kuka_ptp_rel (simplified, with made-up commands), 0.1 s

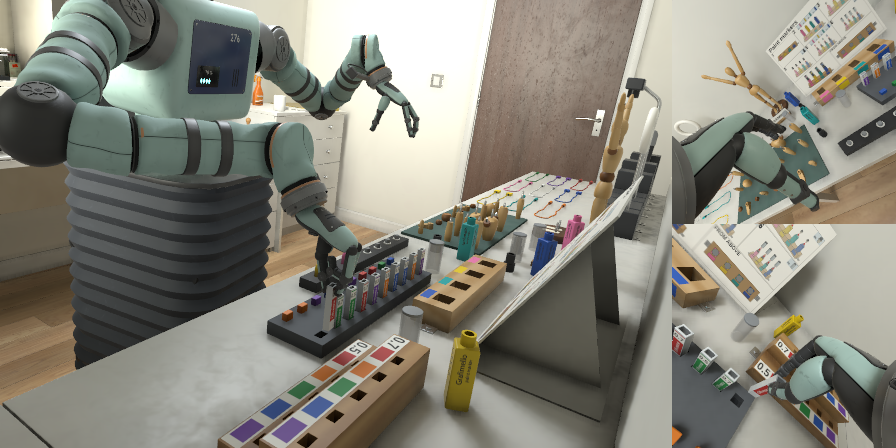R joints 37 60 -46 114 54 -87 95, 485 -264 106, 0 0 -100, 98 -18 0, 0, tips 12 28 105, 15 46 106, 5 37 57. L joints 6 63 16 143 97 -116 79, 358 331 266, 0 0 -100, -100 0 0, 81, tips 13 10 103, 18 -89 104, 3 -90 105. Torso joints 271. Base. Camera 722 -863 396, -36 89 -29, 91 40 10

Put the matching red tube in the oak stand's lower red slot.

R: PTP_REL {A1 1.27, A2 -0.19, A3 0.34, A4 -3.75, A5 0.58, A6 2.31, A7 -3.29}
R: GRIP(0.0)
R: SET_middle({middle_x 0.0, middle_y 0.0, middle_z -1.5})
L: PTP_REL {A1 -0.06, A2 0.00, A3 0.08, A4 0.05, A5 0.03, A6 0.00, A7 0.00}
